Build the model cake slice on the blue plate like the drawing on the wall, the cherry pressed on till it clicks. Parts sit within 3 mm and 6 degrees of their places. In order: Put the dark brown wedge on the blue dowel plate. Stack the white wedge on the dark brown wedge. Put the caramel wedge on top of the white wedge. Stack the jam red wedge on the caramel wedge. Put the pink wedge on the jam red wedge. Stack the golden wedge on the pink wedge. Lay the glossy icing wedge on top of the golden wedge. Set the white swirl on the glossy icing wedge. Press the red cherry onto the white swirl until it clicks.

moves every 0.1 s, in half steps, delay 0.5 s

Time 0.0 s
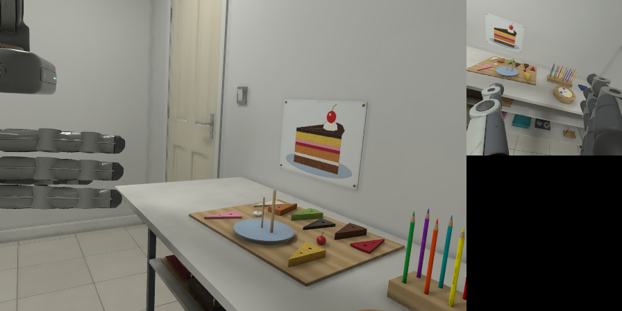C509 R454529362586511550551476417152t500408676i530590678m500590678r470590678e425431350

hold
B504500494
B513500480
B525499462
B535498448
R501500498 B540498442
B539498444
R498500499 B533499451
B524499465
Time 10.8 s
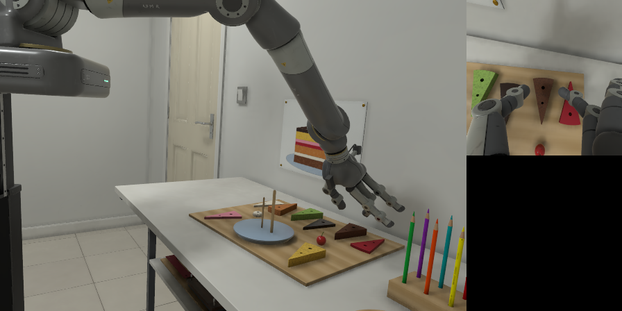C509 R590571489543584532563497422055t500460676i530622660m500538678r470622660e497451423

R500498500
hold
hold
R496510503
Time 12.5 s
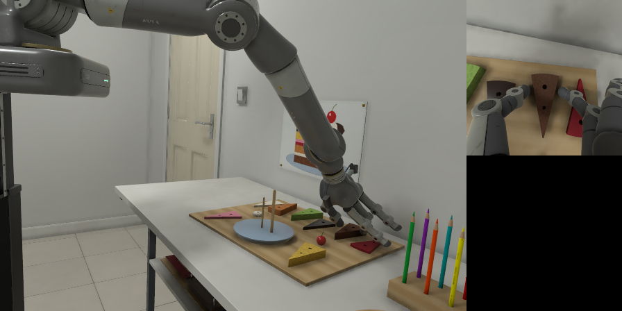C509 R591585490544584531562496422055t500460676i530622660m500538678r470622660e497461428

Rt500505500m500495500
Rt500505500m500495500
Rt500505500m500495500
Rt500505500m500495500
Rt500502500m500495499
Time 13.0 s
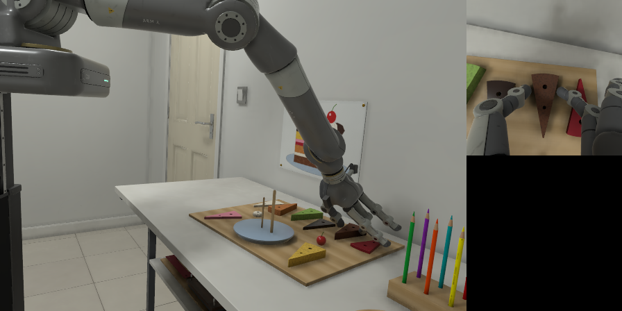C509 R590585490544584531562496422048t500463676i530621660m500534678r470621660e497461428

Rt500507498i500501499m500487496r500501499
Rt500512496i500497503m500480493r500497503
Rt500513496i500493505m500479493r500493505
Rt500514496i500492506m500479493r500492506
Ri500492505r500492505
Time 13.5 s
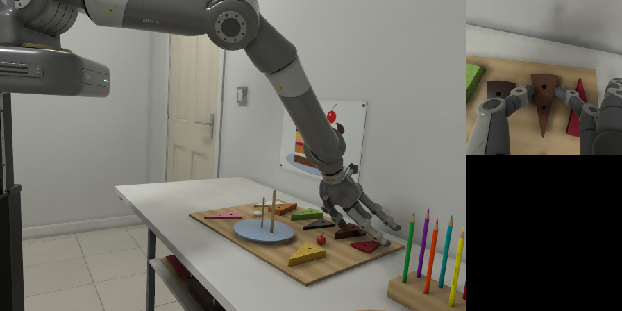C509 R590585489544584531562496422039t500468676i530620661m500530678r470620661e497461428

Ri500492505r500492505
Ri500492505r500492505
R500492500i500492505r500492505
R500478500500504500500i500492505r500492505e501476503
R495464502500512500500e499444527
R489454503500522500500
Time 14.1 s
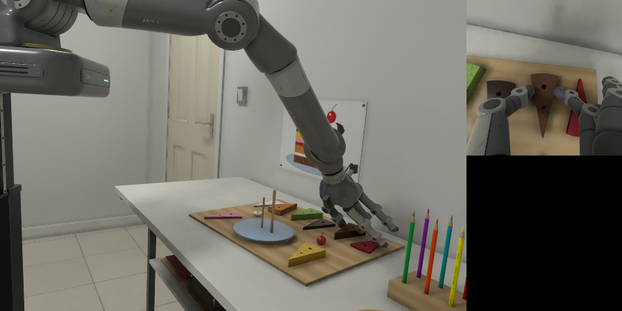C509 R590585490544584531562496422037t500469676i530611668m500529678r470611668e497461428

R486446501500528500500t500509498i500499500m500491498r500499500
R482450499500530500500t500497504i500525482m500508507r500525482
R488470498t500497504m500508507
R497488498497506501500t500497504m500506506
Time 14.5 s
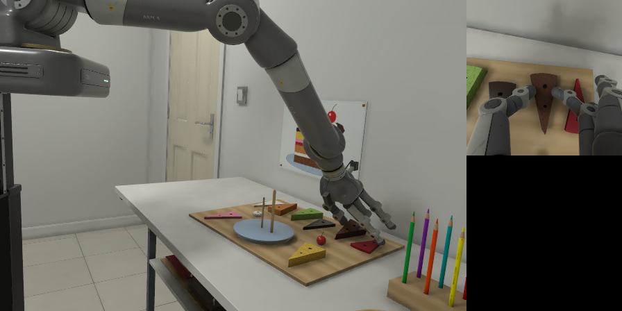C509 R590582489545584530560496420019t500475674i530601674m500517674r470601674e498459428

Rt500502501m500499501
Rt500504500m500496500
R499500502500500500500t500505500m500495500
Rt500505500m500495500
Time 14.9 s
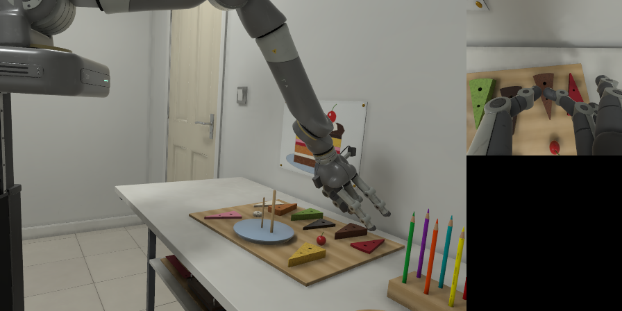C509 R587572490550584522544497410006t500482674i530610668m500511675r470610668e494440447

Rt500505500m500495500
R500496500t500495500m500509500
R500484500500498500500t500485500m500519500
R500476500500492500500t500477500m500527500
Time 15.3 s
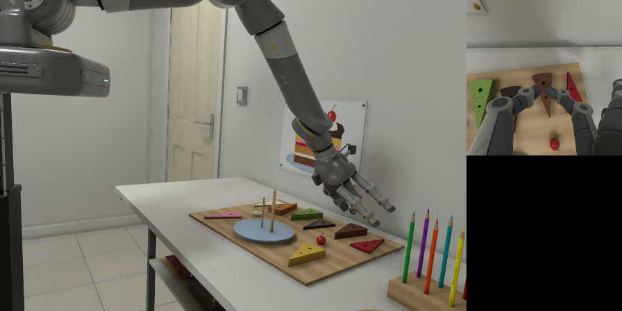C509 R587571489550584520543496410008t500482676i530624657m500513678r470624657e493438449

R504482500500486500500t500478500m500522500
R511498501502482501500t500485500m500514500
R517524503502478501500
R520542502502478501500
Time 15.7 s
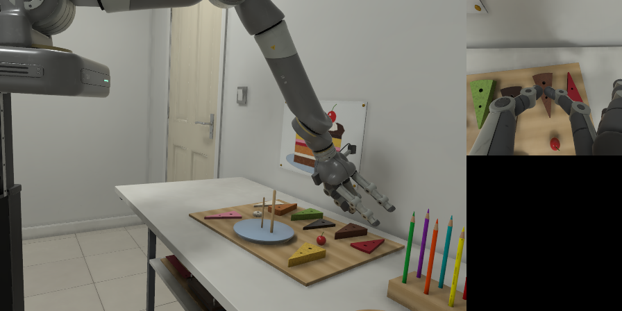C509 R587571489550584520543496410005t500484676i530624657m500512678r470624657e493438449

R513548501503486499500
R507540499501492498500
R502526501
R502514501
